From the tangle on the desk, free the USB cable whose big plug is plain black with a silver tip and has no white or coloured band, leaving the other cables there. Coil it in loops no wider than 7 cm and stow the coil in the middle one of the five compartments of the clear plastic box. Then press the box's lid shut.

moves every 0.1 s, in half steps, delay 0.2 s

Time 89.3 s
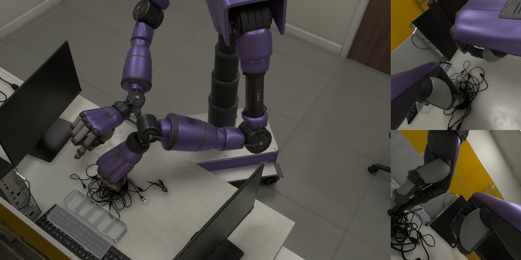C551 R385852505435557449472420446000t536577640i530584718m510577630r483570616l461568605e454798676 L426870484500600500591500542000t528433719i529413719m511424617r483429604l463429594e572835518

L502490499r500498497l500499497
L501480497m500498497l500499498
L501474497m500498498r499497498
L501474497
L501474497r499498499
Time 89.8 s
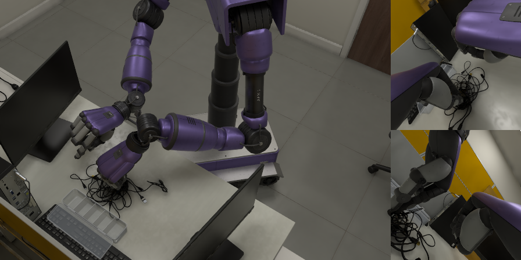C551 R385852505435557449472420446000t536577640i530584718m510577630r483570616l461568605e454798676 L426867484500600500591500542000t528433719i529413719m511422610r483427599l462427589e571835517

L501474497
L499476498
L499476498
L501484497
hold
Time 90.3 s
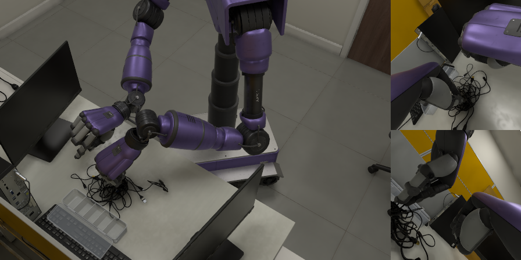C551 R385852505435557449472420446000t536577640i530584718m510577630r483570616l461568605e454798676 L425861483500600500591500542000t528433719i529413719m511421610r482425598l461427589e568834515

hold
hold
hold
L500488500501504497500
L498480497502506495500
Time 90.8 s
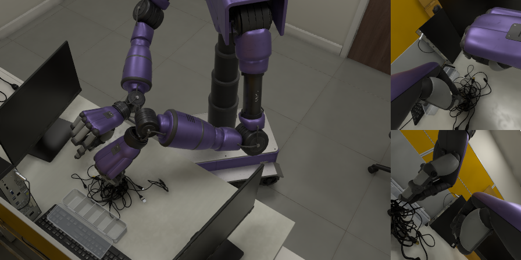C551 R385852505435557449472420446000t536577640i530584718m510577630r483570616l461568605e454798676 L425860483500600500591500542000t528433719i529413719m511421610r482425598l461427589e568834515

L497476495503508494500
L497476495505508493500
L499474494503508494500
L500476496503508494500
L498478497503508494500
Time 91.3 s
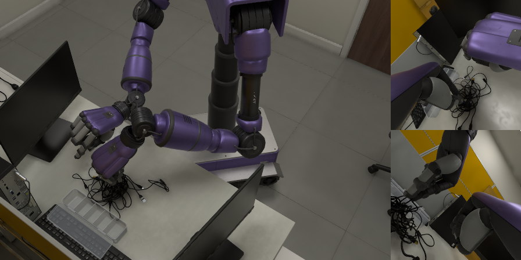C551 R385852505435557449472420446000t536577640i530584718m510577630r483570616l461568605e454798676 L425855482506600502593494535000t528433719i529413719m511421609r482425598l461427589e562831507

L498480497504508495500
L501486497
hold
R504496503 L503496501
hold
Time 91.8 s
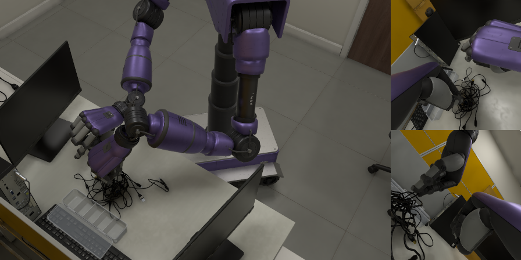C551 R385852505435557449472420446000t536577640i530584718m510577630r483570616l461568605e454798676 L424851481510599504595489530000t528433719i529413719m511421609r482425598l461427589e557829503

hold
hold
hold
hold
hold
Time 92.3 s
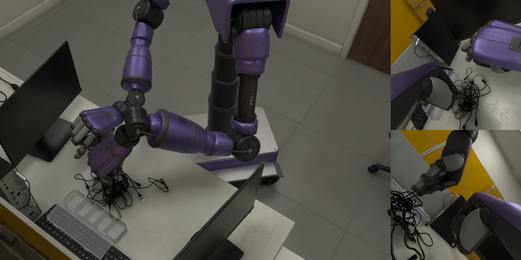C551 R385852505435557449472420446000t536577640i530584718m510577630r483570616l461568605e454798676 L424851481510599504595490530000t528433719i529413719m511421609r482425598l461427589e557829503

hold
hold
hold
hold
R513502520503494494500e495512524
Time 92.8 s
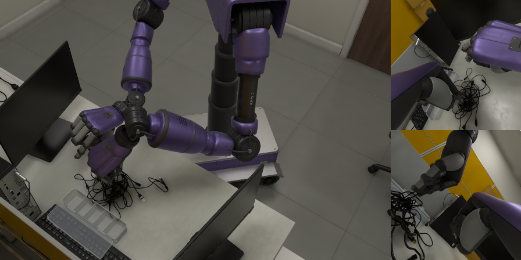C551 R385852505435557449472420446000t536577640i530584718m510577630r483570616l461568605e454798676 L424851481510599504595490530000t528433719i529413719m511421609r482425598l461427589e557829503

R524508539508488486500e484528562
R532508558510484481500e465522586
R539510565509480479500e447500589
R541510564511478478500e436478586
R541514564514478476500e430460576
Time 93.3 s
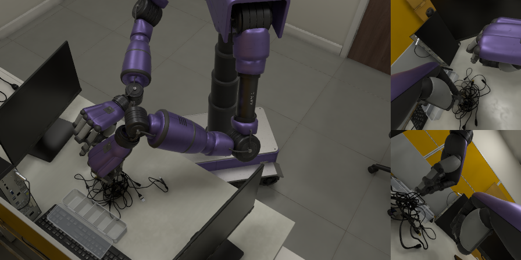C551 R392855515448568448468429438000t536577640i530584718m510577630r483570616l461568605e447802694 L424851481510599504595490530000t528433719i529413719m511421609r482425598l461427589e557829503

R543514565516478475500e425444567
R546516566516478475500e425430558
R551516563516480475500e431422545
R557518557518484479500e439422530
R567518550519488485500e451430511
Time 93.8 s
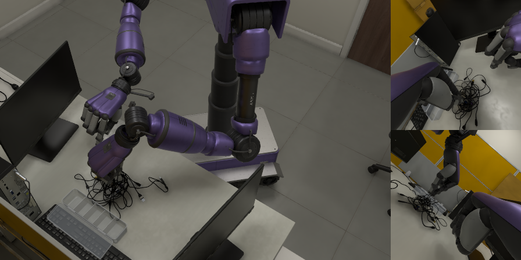C551 R404860531470581449468441426000t536577640i530584718m510577630r483570616l461568605e430790714 L424851481510599504595490530000t528433719i529413719m511421609r482425598l461427589e558829503

R570520543519492489500e462438501
R574516539517494490500e468444493
R574518539518494492500
R572518535519494494500
R569516533517496493500
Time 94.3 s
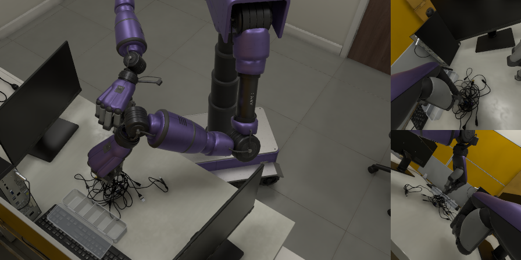C551 R424865545483590459467456416000t536577640i530584718m510577630r483570616l461568605e423780718 L424851481510599504595490530000t528433719i529413719m511421609r482425598l461427589e557829503

R556512526515496494500e483464482
R538510518511496496500e485466481
R518506508
R509502504
hold
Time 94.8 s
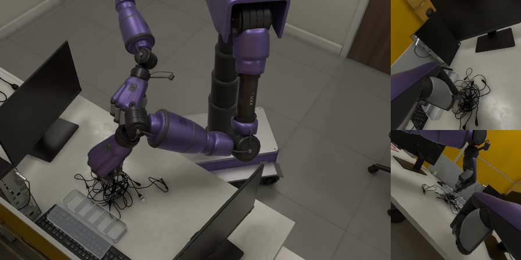C551 R436869551487593467468464412000t536577640i530584718m510577630r483570616l461568605e421776716 L424851481510599503595490531000t528433719i529413719m511421609r482425598l461427589e557829503

hold
hold
hold
R502500499
hold
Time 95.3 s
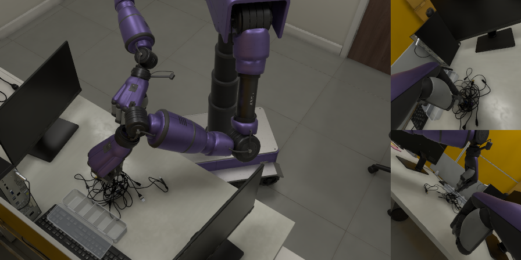C551 R436869551488594468468466412000t536577640i530584718m510577630r483570616l461568605e420775716 L424851481510599504595490530000t528433719i529413719m511421609r482425598l461427589e557829503

hold
hold
Ri499501500
Rt510509508i497529507m500500510r500500502
Rt532530521i500588503m498519557r500498528l500499511
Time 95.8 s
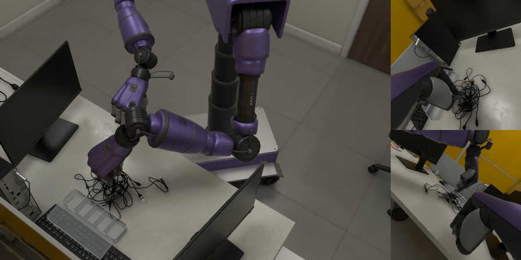C551 R436869551488594468468466412000t536577640i530584718m510577630r483570616l461568605e420775716 L424851481510599504595490530000t528433719i529413719m511421609r482425598l461427589e557829503

Rt557551523i516634476m496594589r493544583l494511549
Rt568561504i527628448m495683539r483633582l473571576
Rt551547488i525580448m502665488r478682516l452632539
Ri516531470m504591458r485639464l457627492
Rt505508494i507511486m504521481r494559459l480573466
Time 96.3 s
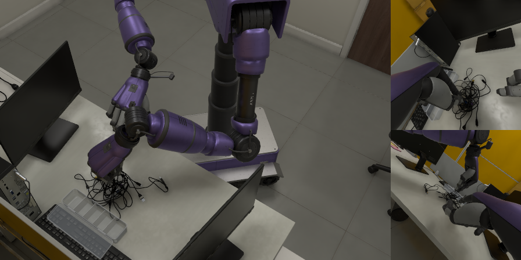C551 R436869551488594467468465412079t619648656i555748674m508757690r463727693l422670680e420775716 L424851481510599504595490530000t528433719i529413719m511421609r482425598l461427589e557829503

Rt498502500i504506491m501512486r499515483l498524477
Rt500502499m500509489l503509490
R503502498t500502498
R514508483502500499500 L503494501
R525516467503498498500m500501499l499504494 L503490501
